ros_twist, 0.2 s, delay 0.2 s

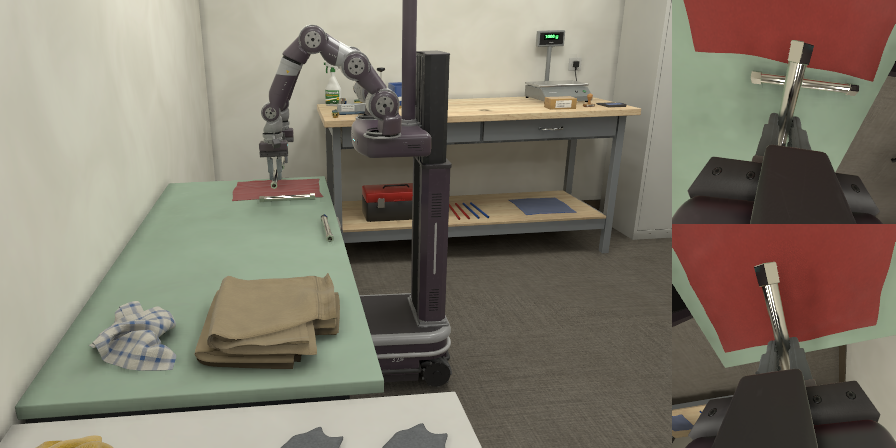R 427 -96 244, 0 0 -100, 100 1 0, 18. L 437 203 253, -1 0 -100, -100 1 1, 18. Base. Camera 301 2228 759, -3 -95 -32, -100 4 -2

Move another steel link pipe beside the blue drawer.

right_twist: {linear: {x: 0.013, y: 0.117, z: -0.040}, angular: {x: -0.01, y: 0.01, z: 0.02}}
right_gripper: {position: 0.009}
left_twist: {linear: {x: 0.000, y: 0.000, z: 0.000}, angular: {x: 0.00, y: 0.00, z: 0.00}}
left_gripper: {position: 0.009}
cmd_vel: {linear: {x: 0.000, y: 0.000}, angular: {z: 0.00}}
